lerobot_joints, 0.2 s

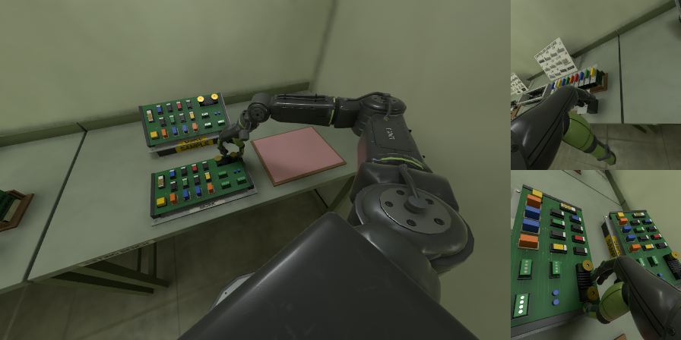R joints 78 63 -86 103 83 -49 2, 507 -250 58, -1 -1 -100, 79 62 -2, 42, tips 15 18 124, 24 75 125, 6 75 125, -10 40 66, -21 39 59. L joints 67 73 -33 116 71 -99 43, 438 379 263, -1 0 -100, -98 -20 1, 96, tips 15 12 123, 21 -106 124, 4 -106 125, -13 -107 122, -28 -104 102. Torso joints 370. Base. Head -36 51. Camera 83 -45 521, 51 -38 -77, -59 -80 0
{"right_j1.pos": 77.9, "right_j2.pos": 63.5, "right_j3.pos": -85.6, "right_j4.pos": 102.6, "right_j5.pos": 82.5, "right_j6.pos": -48.7, "right_j7.pos": 1.6, "right_grip.pos": 44, "right_thumb_x.pos": 15.4, "right_thumb_y.pos": 17.8, "right_thumb_z.pos": 124.0, "right_index_x.pos": 24.1, "right_index_y.pos": 75.2, "right_index_z.pos": 125.1, "right_middle_x.pos": 6.3, "right_middle_y.pos": 75.4, "right_middle_z.pos": 125.1, "right_ring_x.pos": -10.3, "right_ring_y.pos": 40.2, "right_ring_z.pos": 65.6, "right_little_x.pos": -21.5, "right_little_y.pos": 39.2, "right_little_z.pos": 59.3, "left_j1.pos": 67.4, "left_j2.pos": 73.5, "left_j3.pos": -33.5, "left_j4.pos": 115.5, "left_j5.pos": 71.2, "left_j6.pos": -98.7, "left_j7.pos": 42.5, "left_grip.pos": 100, "left_thumb_x.pos": 15.0, "left_thumb_y.pos": 12.0, "left_thumb_z.pos": 123.1, "left_index_x.pos": 21.1, "left_index_y.pos": -105.6, "left_index_z.pos": 124.2, "left_middle_x.pos": 4.0, "left_middle_y.pos": -106.2, "left_middle_z.pos": 125.3, "left_ring_x.pos": -12.5, "left_ring_y.pos": -106.9, "left_ring_z.pos": 121.5, "left_little_x.pos": -28.1, "left_little_y.pos": -104.4, "left_little_z.pos": 102.2, "t1.pos": 370.0, "forward.pos": 0.0, "left.pos": 0.0, "turn_left.pos": 0.0, "pan.pos": -36.5, "tilt.pos": 50.7}

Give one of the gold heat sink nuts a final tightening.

{"right_j1.pos": 78.9, "right_j2.pos": 63.6, "right_j3.pos": -87.3, "right_j4.pos": 102.0, "right_j5.pos": 84.4, "right_j6.pos": -47.5, "right_j7.pos": -0.8, "right_grip.pos": 45, "right_thumb_x.pos": 15.5, "right_thumb_y.pos": 17.9, "right_thumb_z.pos": 124.0, "right_index_x.pos": 24.1, "right_index_y.pos": 75.2, "right_index_z.pos": 125.0, "right_middle_x.pos": 5.9, "right_middle_y.pos": 75.2, "right_middle_z.pos": 125.1, "right_ring_x.pos": -10.3, "right_ring_y.pos": 40.3, "right_ring_z.pos": 65.8, "right_little_x.pos": -21.4, "right_little_y.pos": 39.6, "right_little_z.pos": 59.3, "left_j1.pos": 67.3, "left_j2.pos": 73.6, "left_j3.pos": -33.5, "left_j4.pos": 115.6, "left_j5.pos": 71.2, "left_j6.pos": -98.6, "left_j7.pos": 42.6, "left_grip.pos": 100, "left_thumb_x.pos": 15.0, "left_thumb_y.pos": 12.0, "left_thumb_z.pos": 123.1, "left_index_x.pos": 21.1, "left_index_y.pos": -105.6, "left_index_z.pos": 124.2, "left_middle_x.pos": 4.0, "left_middle_y.pos": -106.2, "left_middle_z.pos": 125.3, "left_ring_x.pos": -12.6, "left_ring_y.pos": -106.9, "left_ring_z.pos": 121.5, "left_little_x.pos": -28.2, "left_little_y.pos": -104.4, "left_little_z.pos": 102.2, "t1.pos": 370.5, "forward.pos": 0.2, "left.pos": 0.0, "turn_left.pos": 0.0, "pan.pos": -36.5, "tilt.pos": 50.7}
